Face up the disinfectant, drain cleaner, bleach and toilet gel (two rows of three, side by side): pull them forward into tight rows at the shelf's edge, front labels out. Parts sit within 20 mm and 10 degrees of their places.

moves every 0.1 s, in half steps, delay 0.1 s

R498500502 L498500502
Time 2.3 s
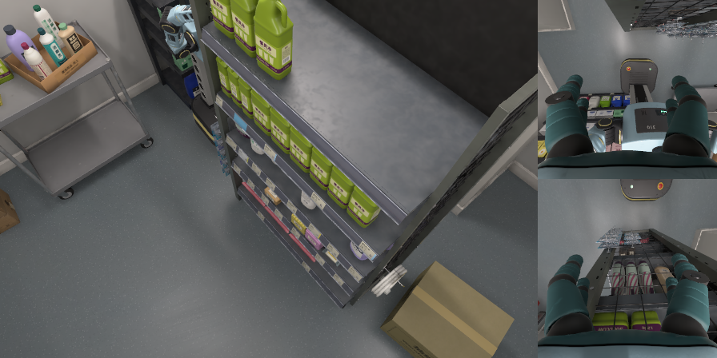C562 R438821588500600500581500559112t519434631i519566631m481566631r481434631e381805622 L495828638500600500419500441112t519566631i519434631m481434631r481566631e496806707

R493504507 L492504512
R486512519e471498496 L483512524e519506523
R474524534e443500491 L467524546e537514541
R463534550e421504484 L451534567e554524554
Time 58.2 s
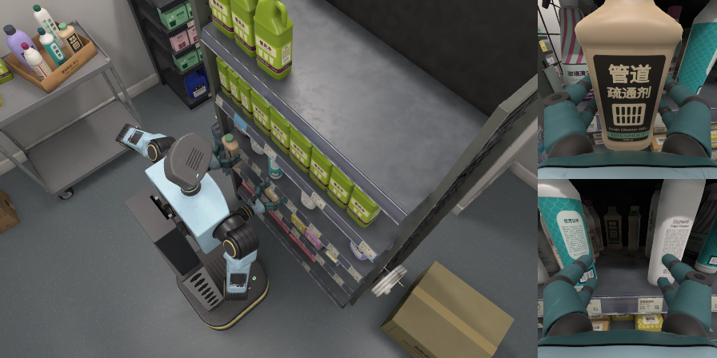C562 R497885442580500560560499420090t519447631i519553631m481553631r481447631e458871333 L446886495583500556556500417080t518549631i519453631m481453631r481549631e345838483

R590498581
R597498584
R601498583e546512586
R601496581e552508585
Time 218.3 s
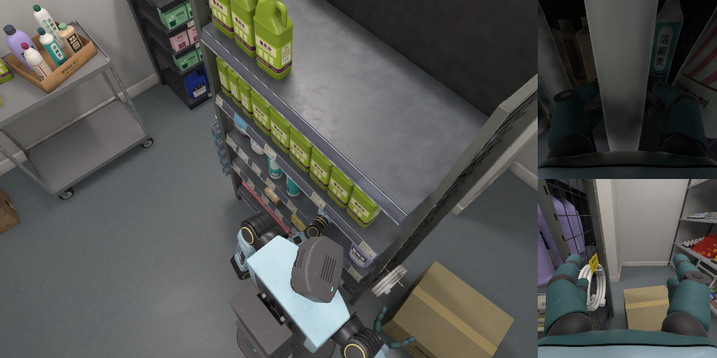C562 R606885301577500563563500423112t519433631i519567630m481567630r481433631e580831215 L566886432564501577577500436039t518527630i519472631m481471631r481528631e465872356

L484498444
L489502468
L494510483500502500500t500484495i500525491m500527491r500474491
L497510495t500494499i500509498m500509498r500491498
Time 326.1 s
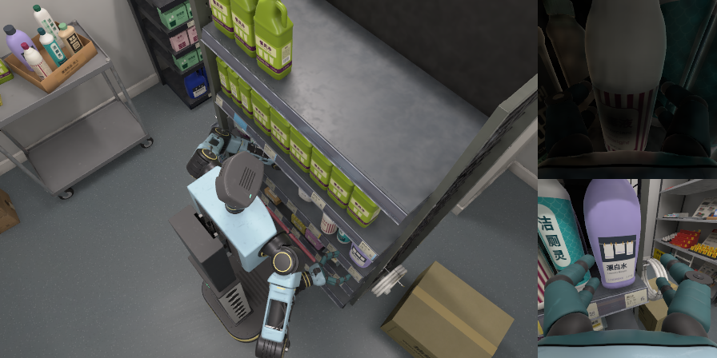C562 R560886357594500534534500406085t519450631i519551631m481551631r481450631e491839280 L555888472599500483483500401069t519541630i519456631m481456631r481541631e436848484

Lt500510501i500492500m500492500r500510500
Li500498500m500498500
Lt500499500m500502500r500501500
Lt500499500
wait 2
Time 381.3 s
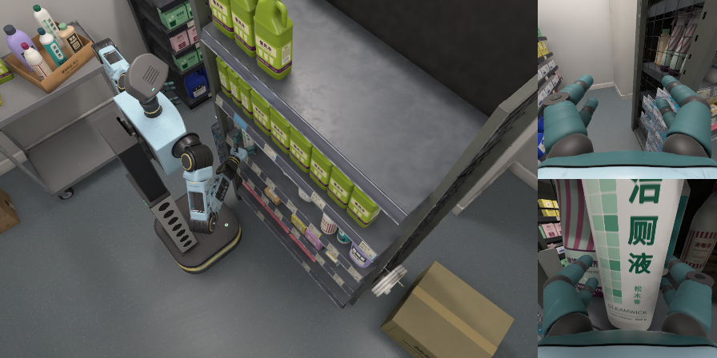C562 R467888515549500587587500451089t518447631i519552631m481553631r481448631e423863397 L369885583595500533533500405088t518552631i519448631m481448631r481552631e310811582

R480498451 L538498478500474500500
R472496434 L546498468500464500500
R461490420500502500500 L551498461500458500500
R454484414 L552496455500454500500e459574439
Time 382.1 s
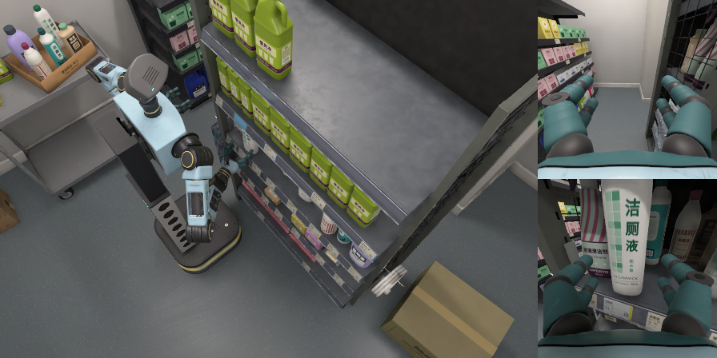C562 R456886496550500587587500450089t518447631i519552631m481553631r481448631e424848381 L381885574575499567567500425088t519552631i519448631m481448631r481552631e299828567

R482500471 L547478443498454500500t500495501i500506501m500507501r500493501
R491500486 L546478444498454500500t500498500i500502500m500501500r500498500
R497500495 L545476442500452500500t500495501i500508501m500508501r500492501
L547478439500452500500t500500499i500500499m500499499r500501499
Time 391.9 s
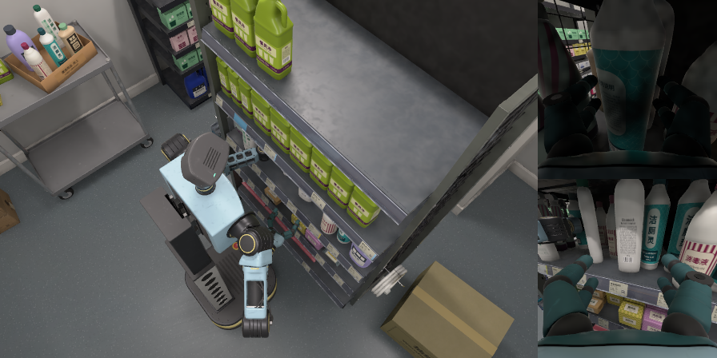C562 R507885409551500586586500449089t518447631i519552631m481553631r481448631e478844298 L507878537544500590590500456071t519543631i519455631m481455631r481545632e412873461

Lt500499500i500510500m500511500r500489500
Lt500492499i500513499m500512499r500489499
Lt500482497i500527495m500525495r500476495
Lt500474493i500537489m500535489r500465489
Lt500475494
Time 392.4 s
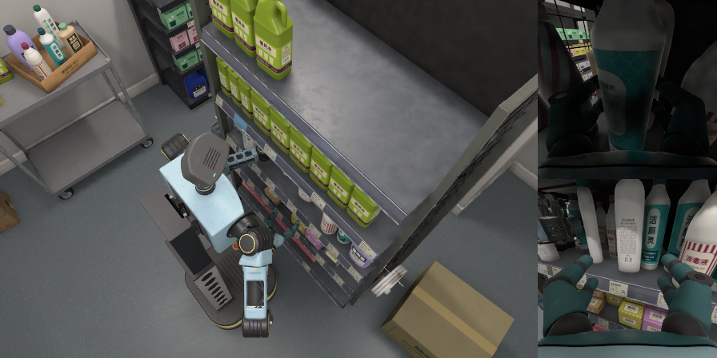C562 R507885409551500586586500449089t518447631i519552631m481553631r481448631e478844298 L507878537544500590590500456057t519536631i519463631m481463631r481536631e412873461

L498494498
L498490498r500467490
hold
hold
hold
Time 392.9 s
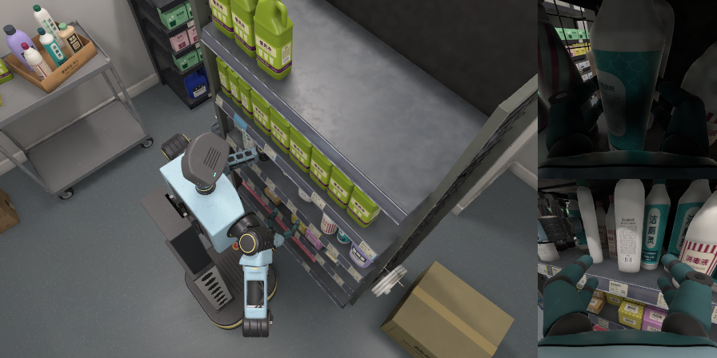C562 R507885409551500586586500449089t518447631i519552631m481553631r481448631e478844298 L507877537544500590590500456056t518535630i519463631m481464631r481535631e412873461

hold
hold
hold
R487498486500492500500 L495494485500506500500
R476498472500484500500 L490494469500512500500
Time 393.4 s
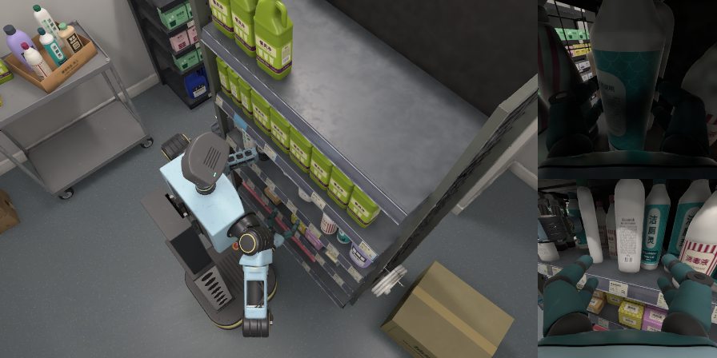C562 R507885409551500586586500449089t518447631i519552631m481553631r481448631e478843298 L507877537544500590590500456056t518535630i519463631m481464631r481535631e412873461

R467498458500476500500 L483496446500522500500
R464500452500472500500 L477494429500528500500
R464500454502470500500e583452487 L471494410500536500500
R466500456502468500500e591454497 L467494399502542500500
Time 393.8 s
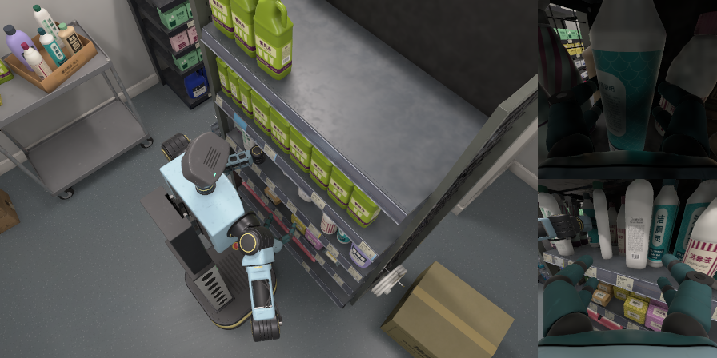C562 R502885403540500592592500460089t518447631i519552631m481553631r481448631e486837295 L505877529554501584584500446056t518535630i519463631m481464631r481535631e404874459

R468500455500466500500e606450507 L465496389502548498500
R472500453500460500500e607446515 L464496385500550498500
R475500450500456500500 L464496385500550500500e395464514
R480500451502452500500 L466496385500550500500e404460518
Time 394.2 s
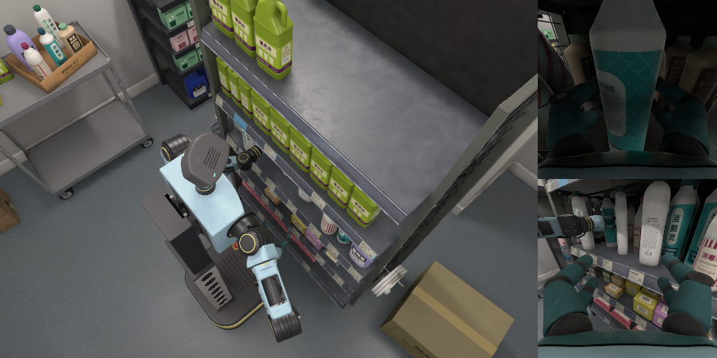C562 R497885396521500598598500479089t518447631i519552631m481553631r481448631e502829295 L500877511573500568568500427056t518536630i519463631m481464631r481535631e387872458

R487500456500450500500 L466496385500550500500e415456522
R494500460500448498500 L468498384500550498500e426456526
R505504464500448498500 L474498385500550500500e439456531
R519512472500450500500t500501500i500499500 L480498384500550500500e453458540
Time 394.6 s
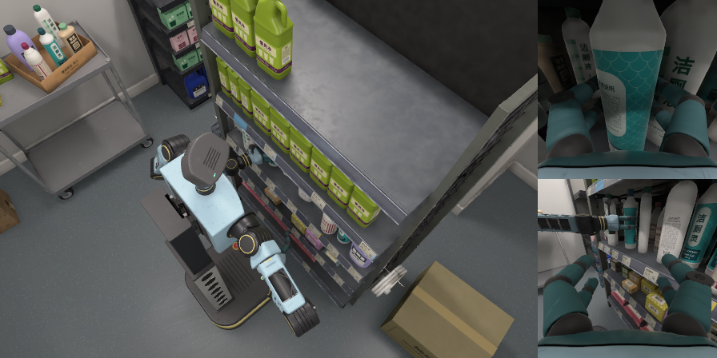C562 R494885389493500600600500507089t518448631i519552631m481553631r481448631e515821298 L496876492589500546546500411056t518536630i519463631m481464631r481535631e373865461

R544528485502452500500t500505501i500493501m500494501r500506501 L490498384500550500500
R569546498500456500500t500502500i500498500m500497500r500502500 L498498384500550500500
R584552513500464500500t500506501i500491501m500492501r500508501 L505498385500550500500
R587548527498472500500t500499499i500501499m500502499r500498499 L511498383500550500500
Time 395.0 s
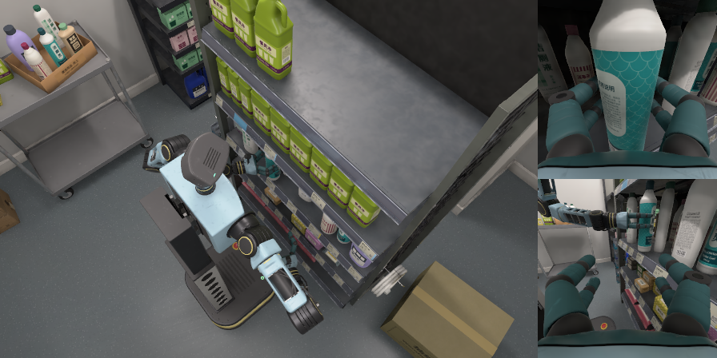C562 R501890387467499595595500533082t518451631i519549631m481549632r481451632e518821300 L495876473598500520520500402056t518536630i519463631m481464631r481535631e366859467

R576532531498480500500m500501499r500498499 L513498383500550500500
R561516528498484498500r500497499 L515500385500550500500
R539506519t500499500i500502500 L515500385500552500500
L515498385500552500500
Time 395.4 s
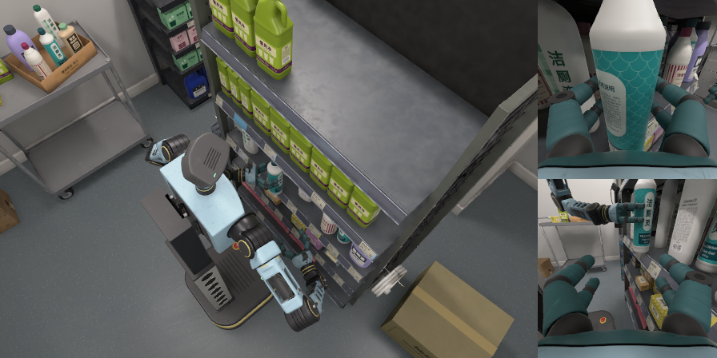C562 R513895391456499590590500544083t518450631i519549631m481550631r481450631e516832303 L497876454600500494494500400056t518536630i519463631m481464631r481535631e369858474

R505498503 L517498384500552500500
L517496384500552500500
L517498386500550500500
L518496388500550500500
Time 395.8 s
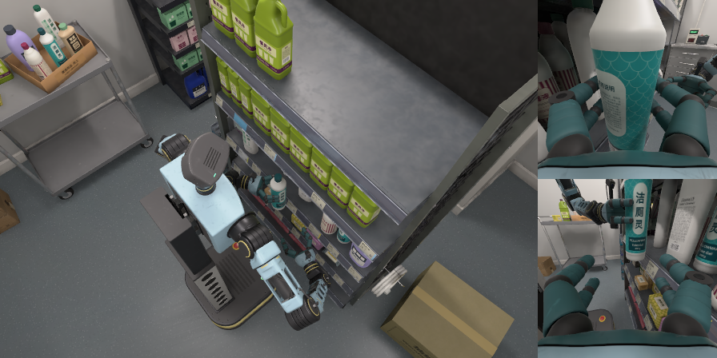C562 R514895392455500589589500545084t518450631i519550631m481550631r481450631e517833304 L500877435594500467467500406056t518536630i519463631m481464631r481535631e379859483

L516498399502546500500
L514496411502540500500
L510498429502532500500
R495498503 L507498445500526500500
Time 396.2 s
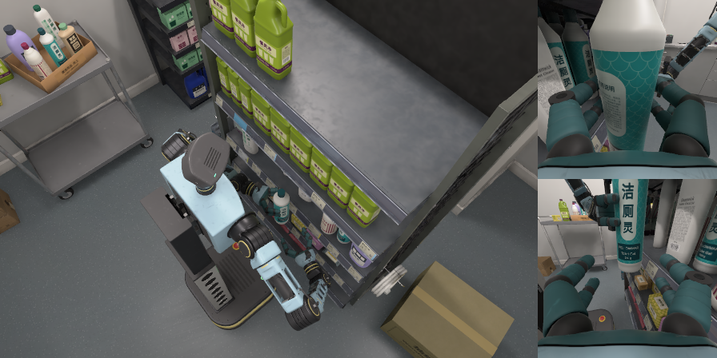C562 R514895392455500589589500545084t518450631i519550631m481550631r481450631e517833304 L503877418584500446446500416056t518536630i519463631m481464631r481535631e395859490

R488498519 L503496465
R479498537
R467498560
R459498576
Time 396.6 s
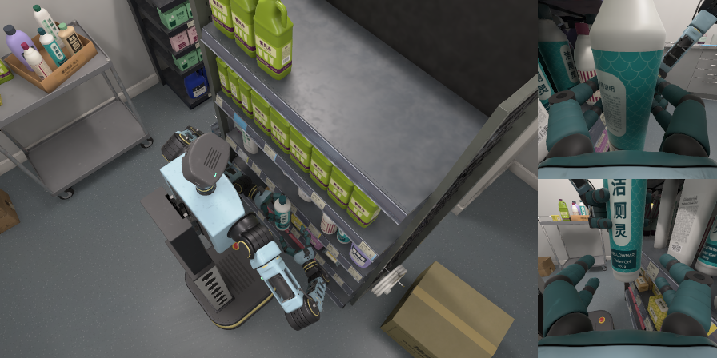C562 R513895395455500589589500545084t518450631i519550631m481550631r481450631e516834304 L504877412579500439439500421056t518536630i519463631m481464631r481535631e403857493

R455498581
R459498576
R466498562
R473498548
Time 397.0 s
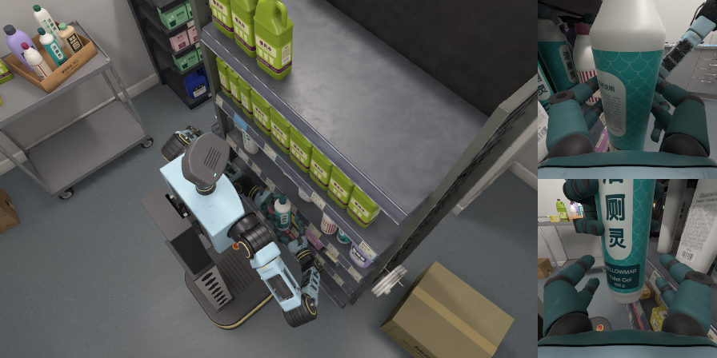C562 R507895408455499589589500545084t518450631i519550631m481550631r481450631e515840307 L504877412579500438438500421056t518536630i519463631m481464631r481535631e404857493

R482498530
hold
R495500505
Rt500506500i500494500m500494500r500506500
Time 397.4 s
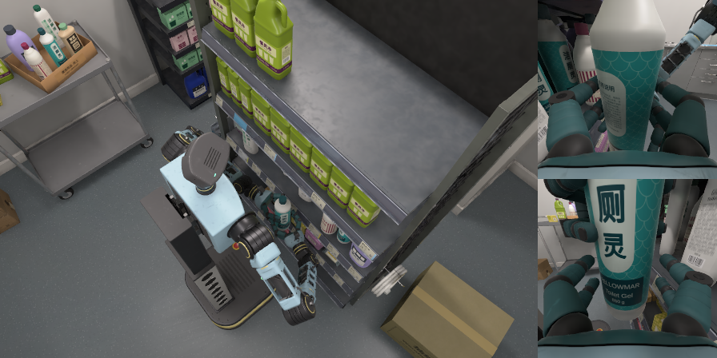C562 R504895412455500589589500545084t518450631i519550631m481550631r481450631e514843309 L504877412579500438438500421056t518536630i519463631m481464631r481535631e404857493

Rt500512500i500488500m500488500r500512500
Rt500512500i500488500m500487500r500512500
Rt500512500i500488500m500488500r500512500
Rt501500500i500489500m500489500r500511500
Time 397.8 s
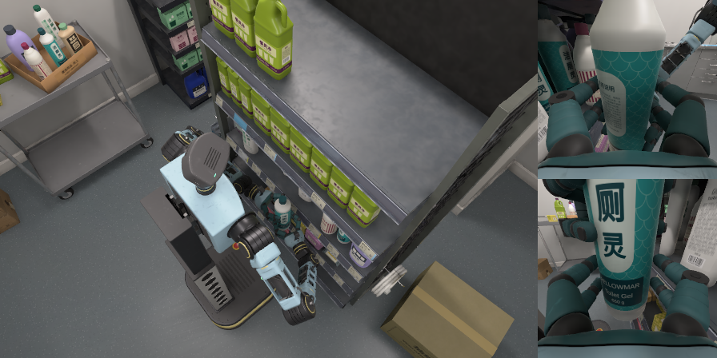C562 R504895413455500589589500545064t518460631i519540631m481539631r481460631e514843309 L504877412579500438438500421056t518535630i519463631m481463631r481535631e404857493

Rt500508499i500488499m500489499r500512499
Rt500518497i500476495m500476495r500525495
Rt500526494i500467490m500466490r500537489
Ri500467490
Rt500524495
Rm500466489r500535490
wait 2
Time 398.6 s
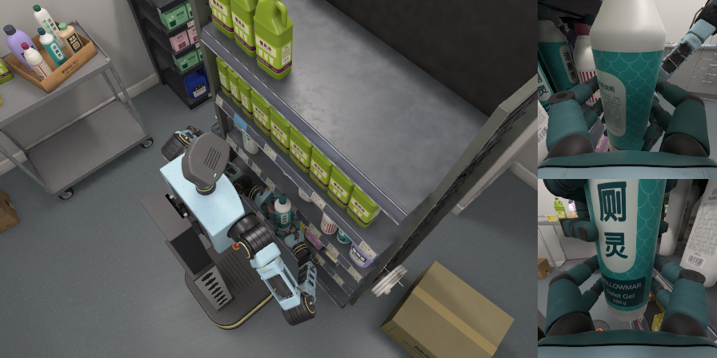C562 R504895413455500589589500545056t518463630i519535631m481535631r481463631e514843309 L504877412579500438438500421057t518536630i519463631m481463631r481536631e404857493

L496500501t500488498i500519496m500518497r500483497
Lt500501500i500501500m500499500r500499500
Lt500502500i500498500m500498500r500502500
Lt500504500i500496500m500496500r500504500
Lt500510500i500491500m500491500r500511500
Lt500512501i500488500m500489500r500512500
Lt500508501i500492500m500493500r500509500
Lt500503500i500497500r500504500
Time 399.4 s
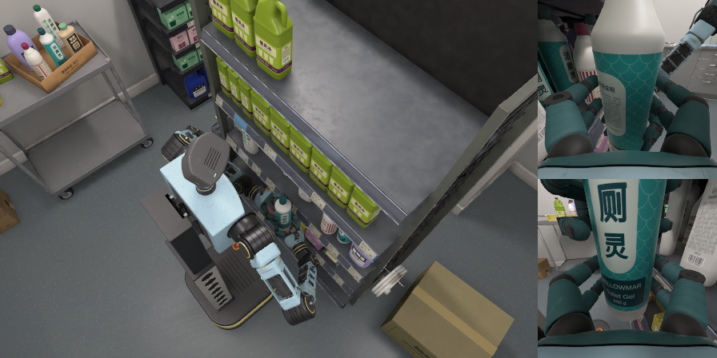C562 R504896413455500589589500545056t518463630i519535631m481535631r481463631e514843309 L504877412579500438438500421075t518546631i519455631m481454631r481545631e404857493

hold
hold
L491498504
R496492501 L479498515
L461498528
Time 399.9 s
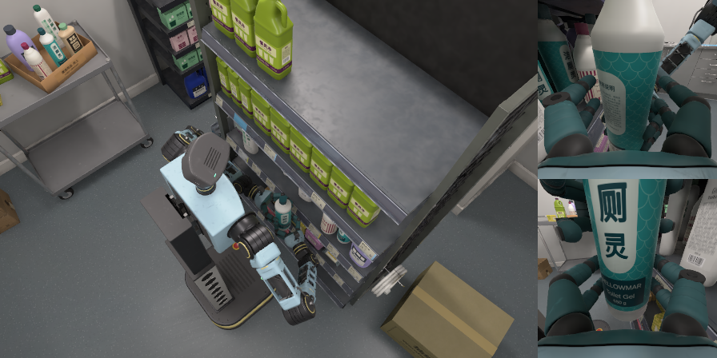C562 R504896413455500589589500545056t518463630i519535631m481535631r481463631e514843309 L504877412579500438438500421081t518548631i519451631m481452631r481548631e404857494

L443498542
L431500551
L426500556
L431498553
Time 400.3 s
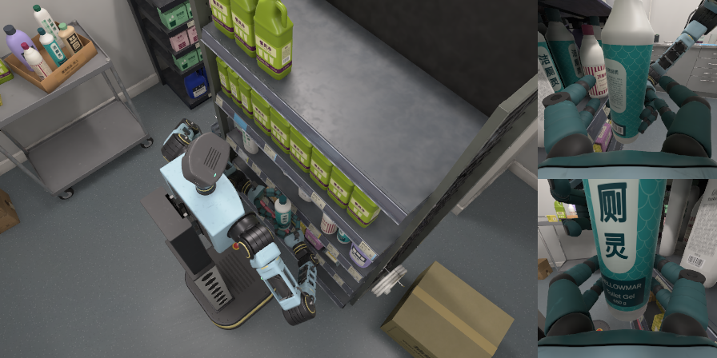C562 R504895413455500589589500545056t518463630i519535631m481535631r481463631e514843309 L495877419579500438438500421081t518549631i519451631m481452631r481548631e398851499

L442498545
L457498531
hold
L487500507
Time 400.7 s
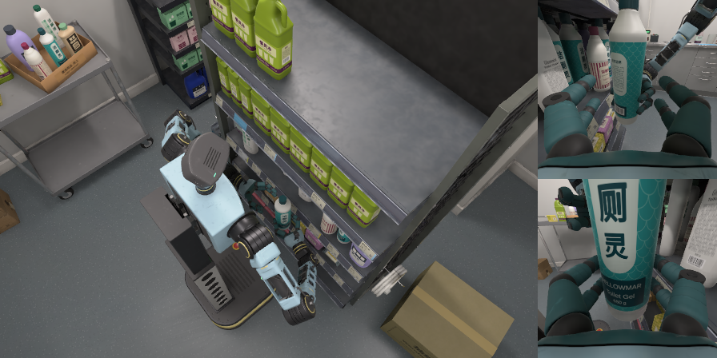C562 R504895413455500589589500545056t518463630i519535631m481535631r481463631e514843309 L487876426579500438438500421081t518549631i519451631m481452631r481548631e392842504

hold
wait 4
R498496498 L498498498
R497494496
hold
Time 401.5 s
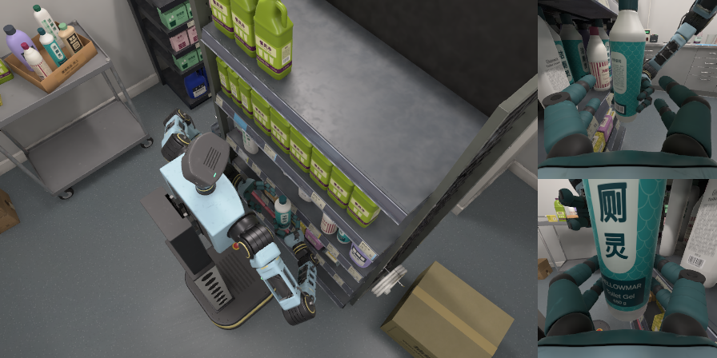C562 R504895413455500589589500545056t518463630i519535631m481535631r481463631e514843309 L486877427579500438438500421081t518549631i519451631m481452631r481548631e391841505

hold
hold
R505496503500506500500
R513496505500516500500
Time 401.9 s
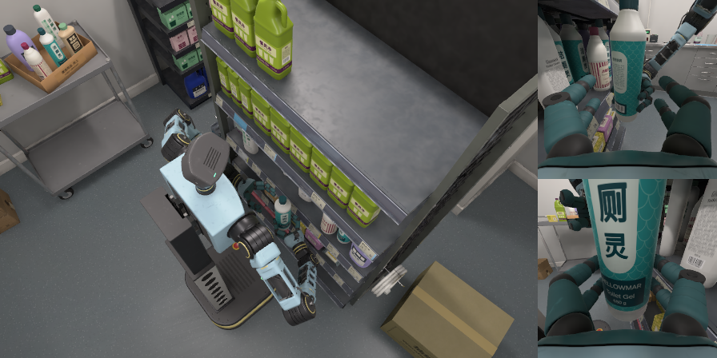C562 R504895412455500589589500545056t518463630i519535631m481535631r481463631e514843309 L486876426579500438438500421081t518549631i519451631m481452631r481548631e391841505

R522496510500526500500
R531496512500536500500
R538496515500542500500
R542494518500546500500
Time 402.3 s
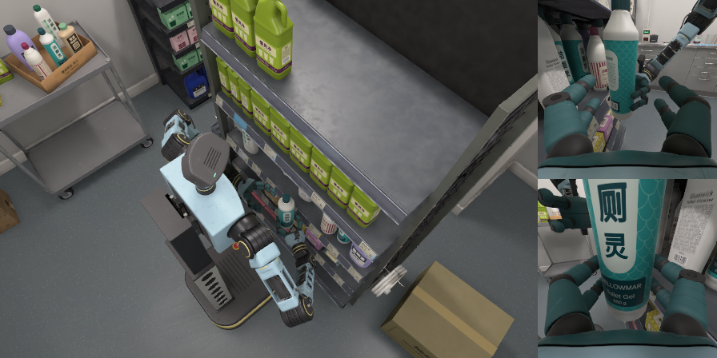C562 R508894414469500595595500531056t518463630i519535631m481535631r481463631e512843307 L486876426579500438438500421081t518549631i519451631m481452631r481548631e391841505

R542496518500548500500
R543496520500548500500
R543496520500550500500
R545498519500550500500
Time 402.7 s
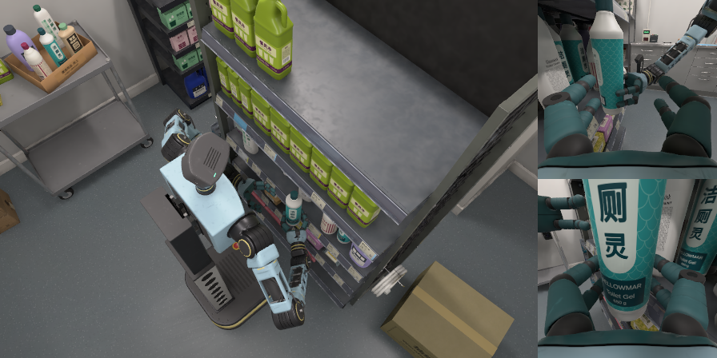C562 R516894418494500600600500506056t518463630i519535631m481535631r481463631e505845305 L486876426579500438438500421081t518549631i519451631m481452631r481548631e391841505

R545498519500550500500
R545498521500550500500
R546496523500550500500
R546498527498548502500
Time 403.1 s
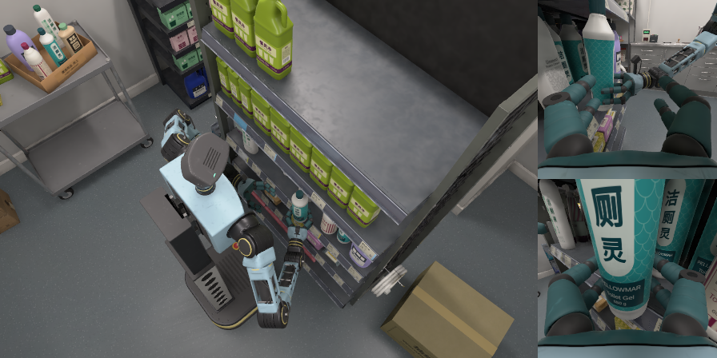C562 R524894421521499598598498479056t518462630i519534631m481535631r481463631e492852306 L485876426579500438438500421081t518549631i519451631m481452631r481548631e391841505

R544498528499546506500
R541498530497544507500
R537498529497538507500
R528496527497532505500
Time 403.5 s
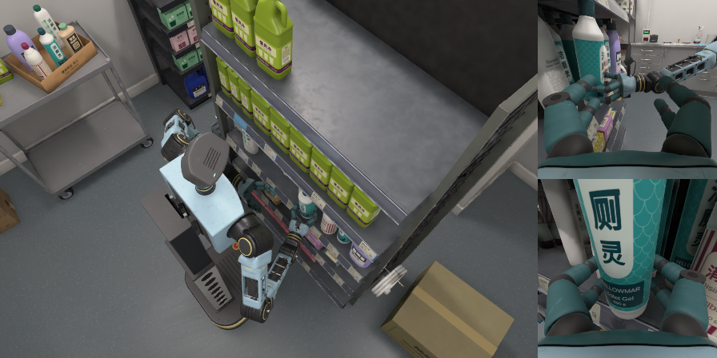C562 R532894425545498589589499455056t518462630i519534631m481535631r481464631e477861314 L486876427579500438438500421081t518549631i519451631m481452631r481548631e391841505

R519496523498524502500
R512496518500518502500
R507502513500512500500
R503508505t500518497i500475494m500473493r500527494
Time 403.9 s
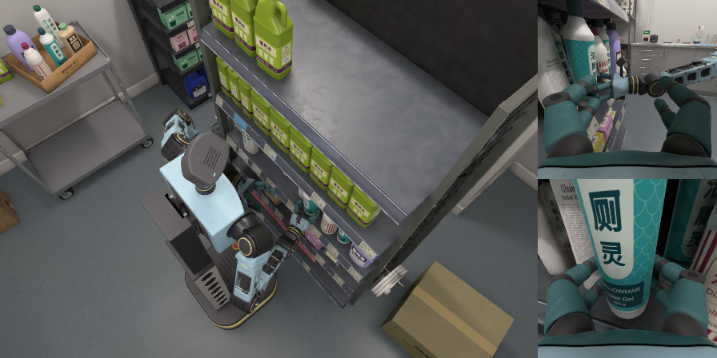C562 R536894429556500583583500444056t518462630i519534631m481535631r481464631e467865323 L486876427579500438438500421081t518549631i519451631m481452631r481548631e391841505

Rt500506500i500491499m500491499r500509499
Rt500499500i500501500m500501500r500499500
R498500498t500497500i500503500m500503500r500497500
Rt500495500i500505500m500505500r500495500
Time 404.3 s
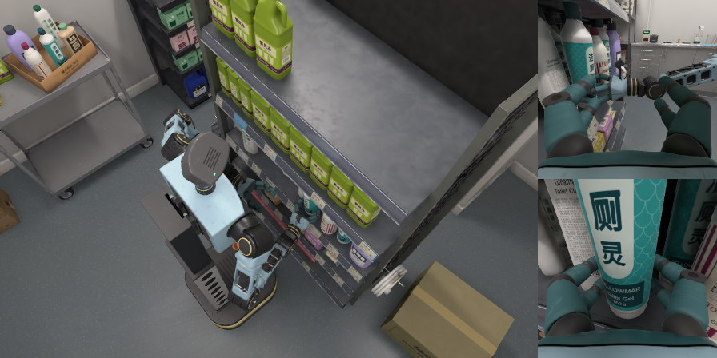C562 R536895429558500581581500442059t518461630i519536631m481537631r481462631e465866325 L486876427579500438438500421081t518549631i519451631m481452631r481548631e391841505

Rt500489500i500513500m500512500r500489500
Rt501492501
Ri500508500m500507500r500494500
Rt501500500i500503500
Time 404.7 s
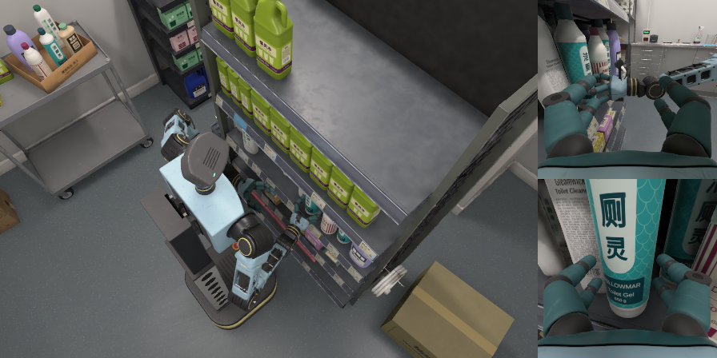C562 R536895429558500582582500442080t518451631i519547631m481547631r481453631e465866326 L485876427579500438438500421081t518549631i519451631m481452631r481548631e391841505

Rt500501500
Ri500499500
hold
hold
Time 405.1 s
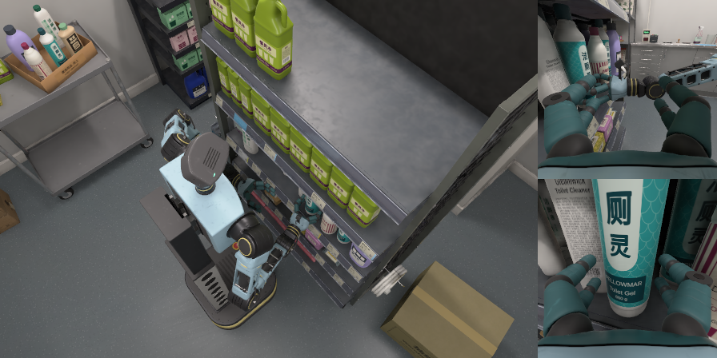C562 R536896429558500582582500442080t519452631i519549631m481548631r481452631e465866325 L485876427579500438438500421081t518549631i519451631m481452631r481548631e391841505

hold
hold
R500502498
hold
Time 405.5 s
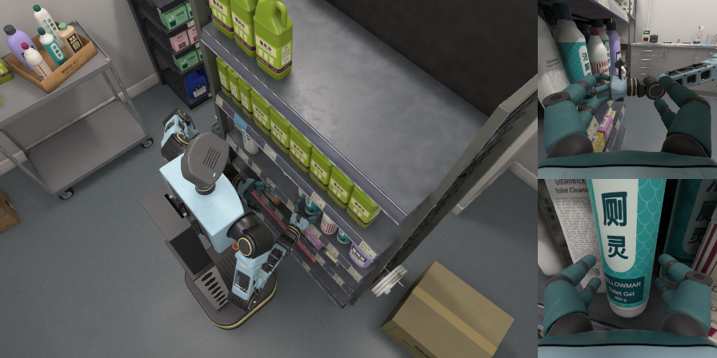C562 R536896429558500582582500442080t518452631i519548631m481548631r481452631e465866325 L485876427579500438438500421081t518549631i519451631m481452631r481548631e391841505

hold
hold
hold
R491498488 L499500513500492500500
R482498473 L499500527502484500500
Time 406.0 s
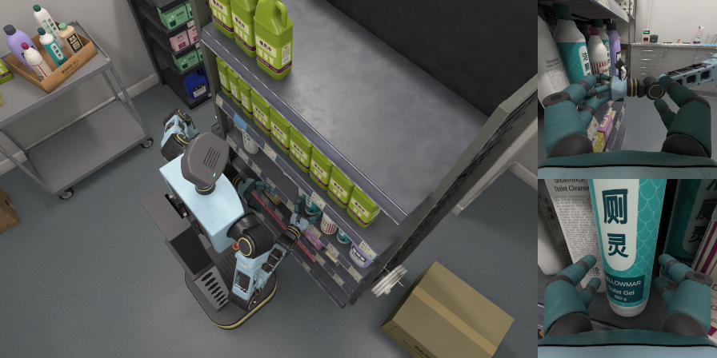C562 R536896429558500582582500442080t518452631i519548631m481548631r481452631e465866325 L486876427579500438438500421081t518549631i519451631m481452631r481548631e391841505

R470490453e470472465 L499500545502472500500
R461480441 L500498559500462500500
R453460432 L498500570500456500500
R449442429 L500504578500452500500t500501500i500499500m500499500r500501500
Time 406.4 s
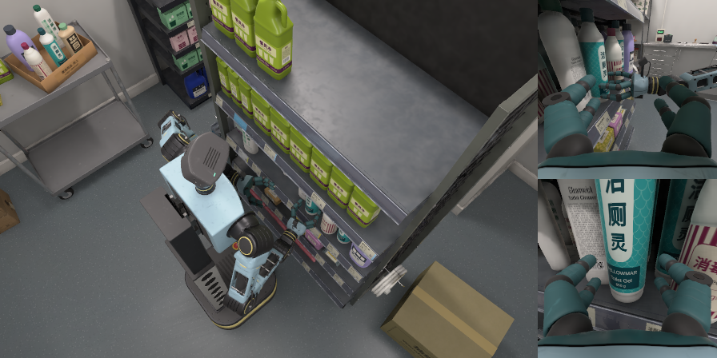C562 R532894422558500582582500442080t518452631i519548631m481548631r481452631e462863321 L486876434587500451451500413081t518549631i519451631m481451631r481548631e385841503

R451442430 L500506580500450500500
R452454434 L501510582500448500500
R460472445 L502512581500448500500
R466486456 L503516583500446500500e487512484
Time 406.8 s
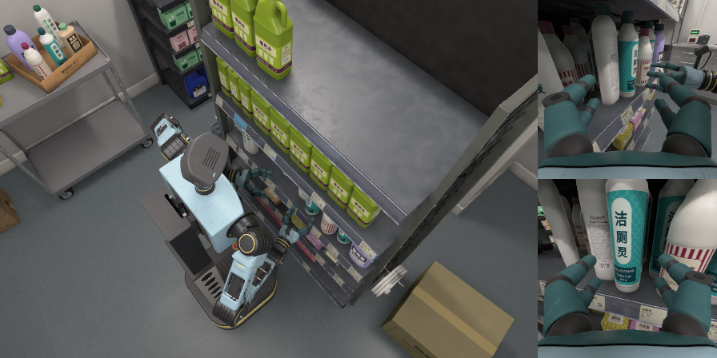C562 R524886411558501582582500442080t518452631i519548631m481548631r481452631e455852311 L486877447597500475475500403082t518549631i519451631m481451631r481549631e378841499

R480494471 L505518583500446502500
R489498484 L505520583500446502500
L506520580502448502500
L504520581502448500500
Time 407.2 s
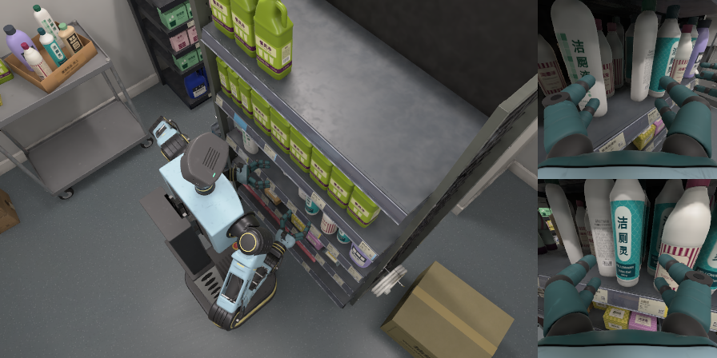C562 R520885407558500582582500442080t518452631i519548631m481548631r481452631e452846307 L487880461600500503503500400083t518549631i519451631m481451631r481549631e376843497

L506520580500448500500
R500500500 L507518582500448500500
L508520580500448500500
L508518580500446500500
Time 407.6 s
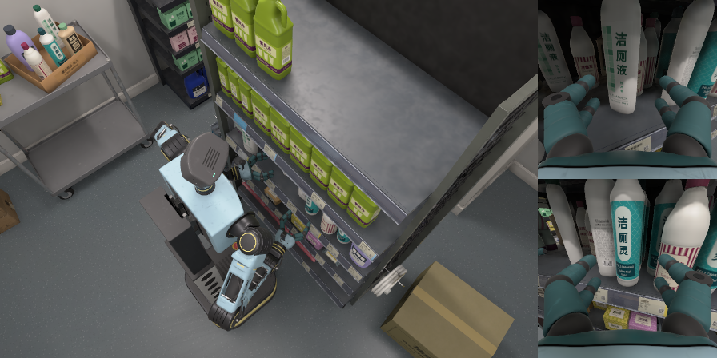C562 R520885406558500582582500442080t518452631i519548631m481548631r481452631e452846306 L488883475595500530530500405083t518549631i519451631m481451631r481549631e377848494

L510516580500446500500
L510514580500446500500
L514510579500448500500
L521508579500448500500
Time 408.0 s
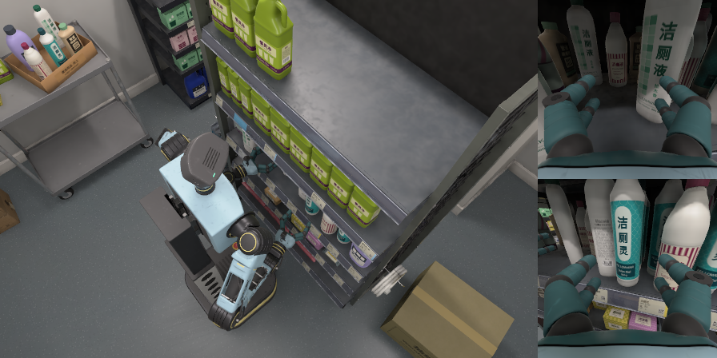C562 R520885406558500582582500442080t518452631i519548631m481548631r481452631e452846307 L490885489583499556556500417083t518549631i519451631m481451631r481549631e380855489

L526504578498448500500e559544471
L534502577498448500500
L537500578498450502500
L537498582500450502500
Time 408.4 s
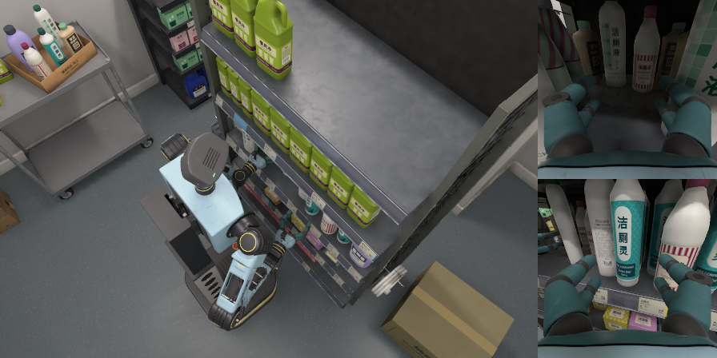C562 R520885406558500582582500442080t518452631i519548631m481548631r481452631e452846307 L493886502564499576576500436083t518549631i519451631m481451631r481549631e388861485

L531498579500454500500
L523500573498460500500
L515498562498468500500
L508498549498474500500
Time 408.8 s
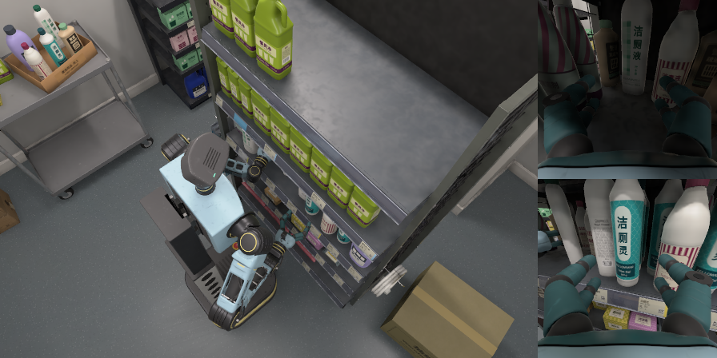C562 R520885406558500581581500442080t518452631i519548631m481548631r481452631e452846307 L498886515544500590590500456083t518549631i519451631m481451631r481549631e400866480

L504498530
hold
hold
hold
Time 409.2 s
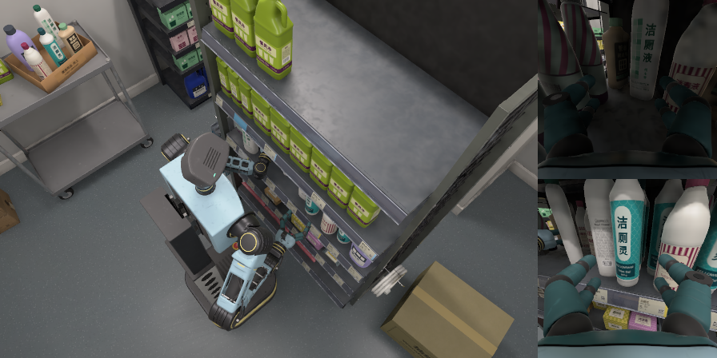C562 R520885407558500582582500442080t518452631i519548631m481548631r481452631e452846307 L498886520536500593593500464083t518549631i519451631m481451631r481549631e405867479

hold
L495498487
L492498469500504500500e492500500
L482500444500508500500
L472500426502510500500
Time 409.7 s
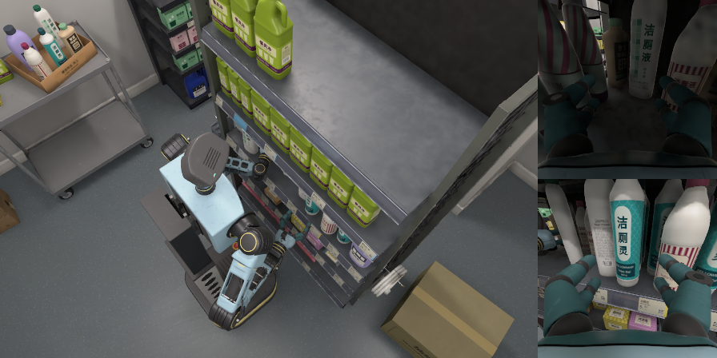C562 R520885407558500582582500442080t518452631i519548631m481548631r481452631e452846307 L498886517537500593593500463083t518549631i519451631m481451631r481549631e405867479

L458500407502514500500
L444500397502516498500t500501500m500499500r500501500
L424502399500518498500e427492495
L406504409500520498500t500502500i500498500m500497500r500503500e415480505
